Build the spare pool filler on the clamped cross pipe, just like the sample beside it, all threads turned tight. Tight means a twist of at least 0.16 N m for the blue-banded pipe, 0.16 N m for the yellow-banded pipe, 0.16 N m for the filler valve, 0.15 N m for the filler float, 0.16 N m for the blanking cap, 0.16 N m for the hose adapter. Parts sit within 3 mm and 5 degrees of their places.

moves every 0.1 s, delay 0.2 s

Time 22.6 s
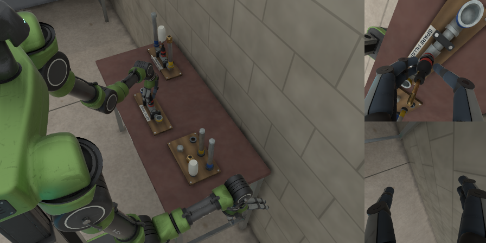C551 R559795376554583514579444524126t500425646i512574647m488574647e465745335 L453820550490598484551519584026t500522646i512479647m488479647e416735469

L499499498500502500500t500501500i500505500m500505500
L500499498500514500500t500498500i500501500m500501500
L500499498500529500500t500488495i500507497m500506497
L500499498499548500500t500478491i500513495m500513495
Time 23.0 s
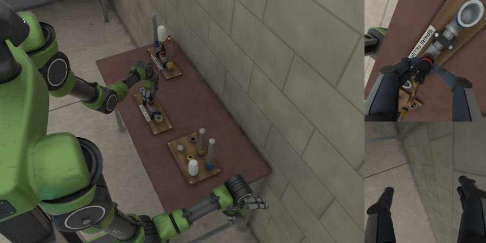C551 R559795376554583514579444524126t500425646i512574647m488574647e465745335 L452820550490598484552519583022t500522646i512482647m488483647e416735469

L500499497500562500500t500473487i500519492m500518492
L500499497500571500500m500517493
L500498496500575499500
L499498497500577499500t500475489
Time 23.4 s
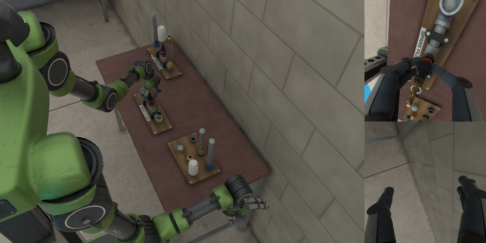C551 R559795376554583514580444524126t500425646i512574647m488574647e465745335 L453820550482598490586521546018t500519645i512484646m488485646e416733472

L499498497499577499500
L499498497499577499500
L498498497499577499500
L498498498500577500500
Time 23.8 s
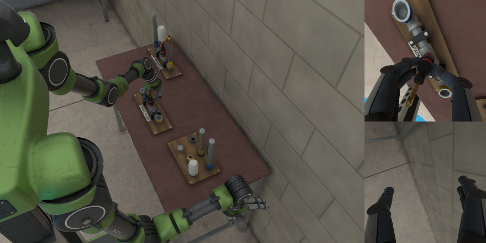C551 R559795376554583514580444524126t500425646i512574647m488574647e465745335 L453820550481598507592521466018t500519645i512483646m488484646e418729477

L498498498500577500500
L497498499500577500500
L497498499499577500500
L498498499499577501500
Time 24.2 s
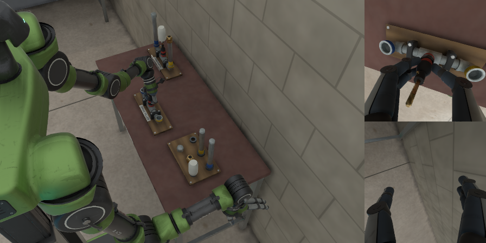C551 R559795376554583514579444524126t500425646i512574647m488574647e465745335 L452820550493598519536521409018t500519645i512483646m488484646e421724483

L498497500500577501500
L498498500500577501500
L498498500501577501500
L499498500501577501500
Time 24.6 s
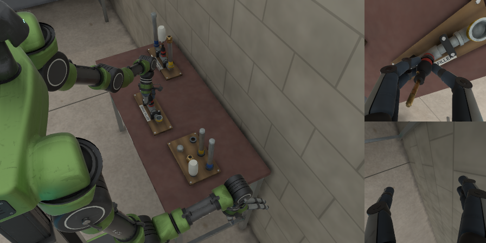C551 R559795376554583514579444524126t500425646i512574647m488574647e465745335 L452820550510598518455520413018t500519645i512483646m488484646e423721485

L499498501501577501500
L500498501501577501500
L500498501501577501500
L501498500501577501500
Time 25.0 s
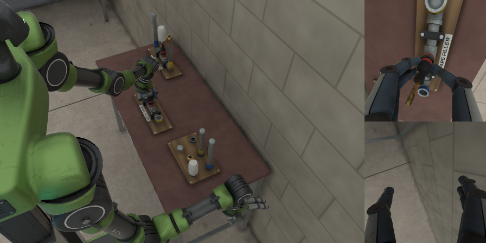C551 R559795376554583514579444524126t500425646i512574647m488574647e465745335 L452820550520598504405521476018t500519645i512483646m488484646e423725480

L501498500501578500500
L501498500501578500500
L501498499501577500500
L502498499502577500500
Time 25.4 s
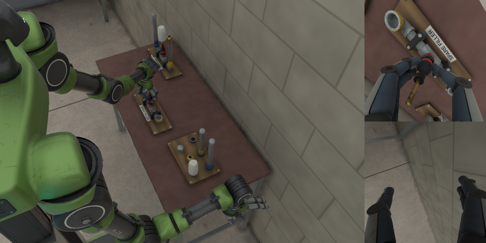C551 R559795376554583514579444524126t500425646i512574647m488574647e465745335 L452820550517598487419521555018t500519645i512484646m488485646e421730474

L502498498502575499500
L501498498502568499500
L501498498502556499500
L500498498501537499500
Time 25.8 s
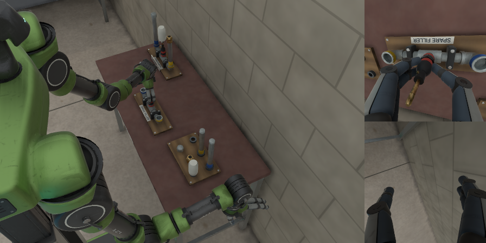C551 R559795376554583514579444524126t500425646i512574647m488574647e465745335 L452820550502598479488521597018t500519645i512484646m488485646e418734470

Lt500476489i500519491
hold
hold
hold
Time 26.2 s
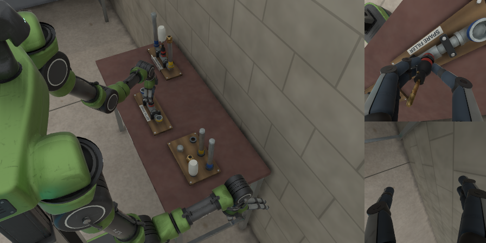C551 R559795376554583514580444524126t500425646i512574647m488574647e465745335 L452820550494598481528520594018t500519645i512484646m488485646e417734469

hold
Lt500487495i500510496m500508497
L499497498500498500500t500499500i500501500m500501500
L499497499500486500500t500502500i500499500m500499500
L498498499500471500500t500502500i500497500m500497500
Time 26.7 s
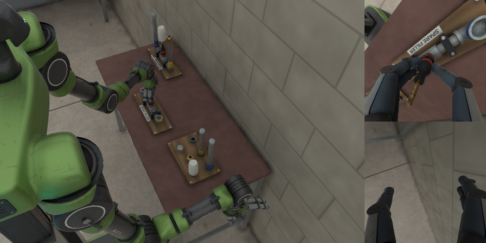C551 R559795376554583514580444524126t500425646i512574647m488574647e465745335 L452820550495598481528520594019t500520645i512483646m488484646e417734469

L498498499500452500500t500503500i500496500m500496500
L498499499500438501500i500496500m500496500
L498499498500429501500t500502500
L498499499501425501500
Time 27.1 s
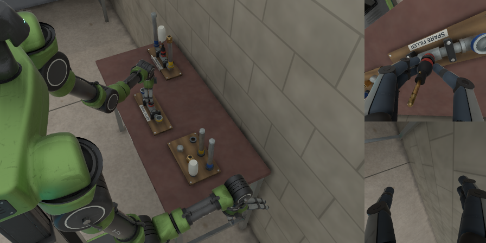C551 R559795376554583514579444524126t500425646i512574647m488574647e465745335 L452820550503598479486521597027t500524645i512480646m488480646e418734470

L498498499501423501500
L498498499501423501500i500498500m500498500
L498498499501423501500
L499499498500424501500i500498500m500497500
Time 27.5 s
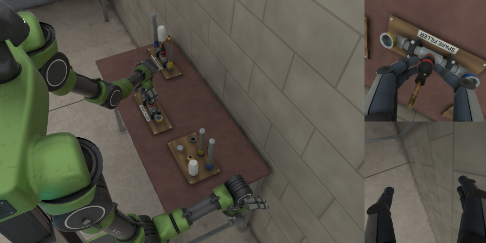C551 R559795376554583514579444524126t500425646i512574647m488574647e465745335 L452820550518598490414521546030t500525645i512478646m488478646e421730474

L499498497500424501500
L499498497500424501500i500499500
L499498497500424501500
L499498497499424500500
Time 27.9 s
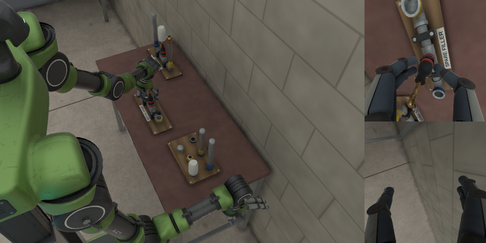C551 R559795376554583514579444524126t500425646i512574647m488574647e465745335 L452820550520598505405521475032t500525645i512476647m488476646e424725481

L499498496499423500500
L500498497499423500500
L500498497499423500500
L501497498500424500500
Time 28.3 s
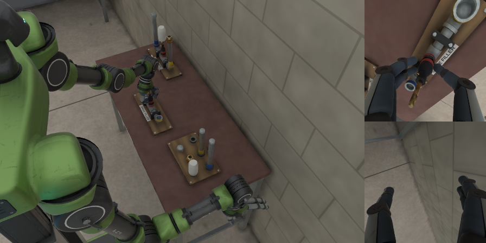C551 R559795376554583514579444524126t500425646i512574647m488574647e465745335 L452821550509598518456520412032t500525645i512476647m488476646e424721485

L500498497500424500500
L501498498500424500500
L500499498499424499500
L501498499500424499500
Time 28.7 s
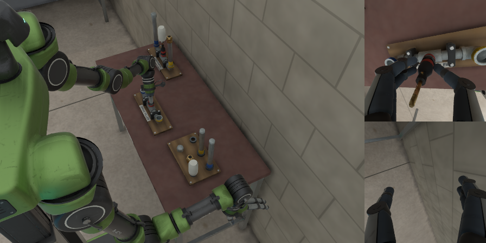C551 R559795376554583514579444524126t500425646i512574647m488574647e465745335 L452820550492598519536521409032t500525645i512476647m488476646e421724483

L500499499500424499500
L500499499500423499500
L500499499500423499500
L500498499500423499500
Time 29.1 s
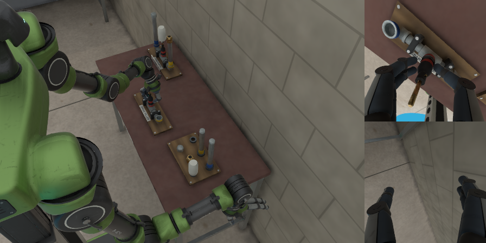C551 R559795376554583514579444524126t500425646i512574647m488574647e465745335 L452820550480598507592521467032t500525645i512476647m488476646e417729477

L500499499500424499500
L500499500501426500500
L500499500501433499500
L501499500501445499500
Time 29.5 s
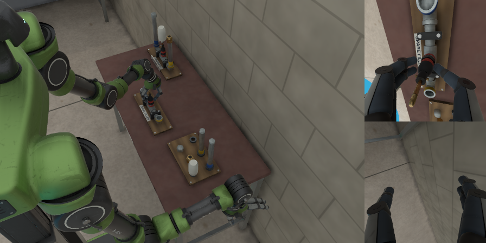C551 R559795376554583514579444524126t500425646i512574647m488574647e465745335 L452820550482598490586521547032t500525645i512476647m488476646e416733472

L501498500501464499500
L500499499501481500500
L500499499
hold
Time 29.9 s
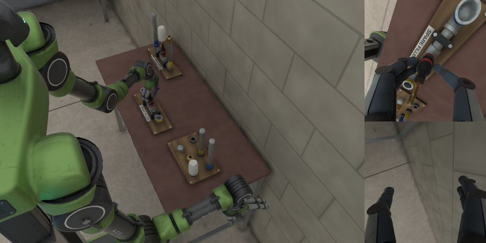C551 R559795376554583514579444524126t500425646i512574647m488574647e465745335 L452820551490598483553520582032t500525645i512476647m488476646e416734470

hold
L499499498500500500500
Lt500496500i500505500m500505500
hold
Lt500496500i500505500
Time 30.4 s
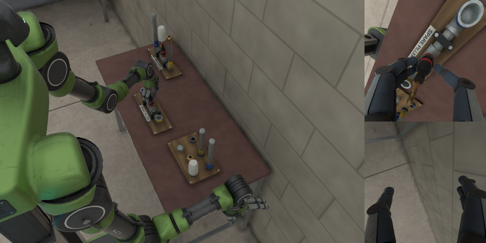C551 R559795376554583514579444524126t500425646i512574647m488574647e465745335 L452820550490598483551520583031t500525645i512476647m488476646e416734469

Lt500496500i500505500m500505500
Lt500501500i500505500m500505500
Li500505500
L500499498500507500500t500495499i500503499m500503499
L500499498500521500500t500484495i500509497m500509497
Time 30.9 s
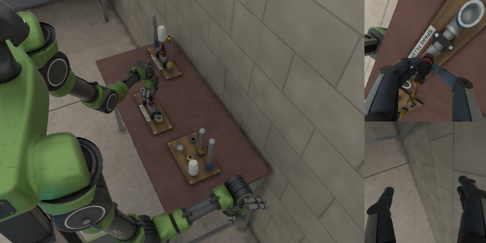C551 R559795376554583514579444524126t500425646i512574647m488574647e465745335 L452820550490598483552520583023t500522645i512482647m488482647e416734469

L500499498500539500500t500476490i500515493m500515494
L500499497499556500500t500474488i500518492m500517493
L500499496500568500500i500519492m500518493
L500499496500574499500
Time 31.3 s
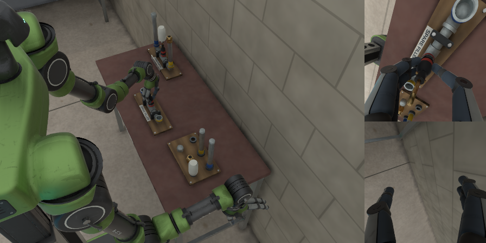C551 R559795376554583514580444524126t500425646i512574647m488574647e465745335 L453820550485598486571520568019t500520645i512484646m488484646e416734471

L499499496500576499500m500517493
L499499496499577499500
L498499497499577499500
L498498497499577499500
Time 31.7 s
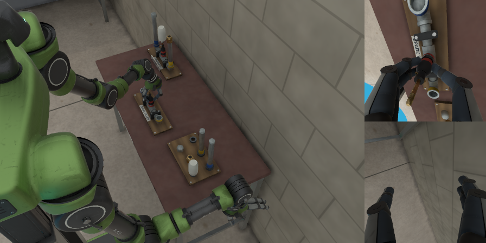C551 R559795376554583514580444524126t500425646i512574647m488574647e465745335 L453820550479598503597521486018t500519645i512484646m488484646e417731475

L498498497499577499500
L497498498499577500500
L497498498499577500500
L497498498500577500500
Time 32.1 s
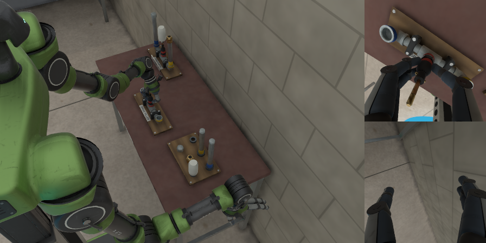C551 R559795376554583514579444524126t500425646i512574647m488574647e465745335 L452820550487598516562520424018t500519644i512484646m488484646e420725482

L497498499500577500500
L497498499500577500500
L497498500500577501500
L497498500500577501500
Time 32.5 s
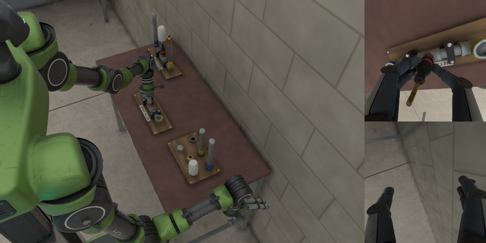C551 R559795376554583514579444524126t500425646i512574647m488574647e465745335 L452821550504598520485520403018t500519644i512484646m488484646e423721485

L498498501500577501500
L498498501501577501500
L499498501501577501500
L499498501501577500500
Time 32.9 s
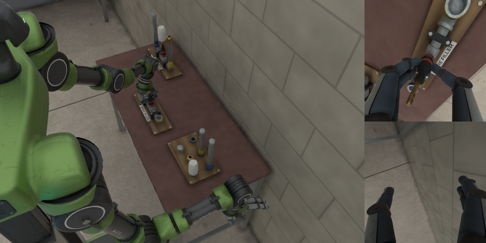C551 R559795376554583514579444524126t500425646i512574647m488574647e465745335 L452821550518598510417520447018t500519644i512484646m488484646e424723483

L500498501501577500500
L500498501501577500500
L501498500502577500500
L501498500502578500500
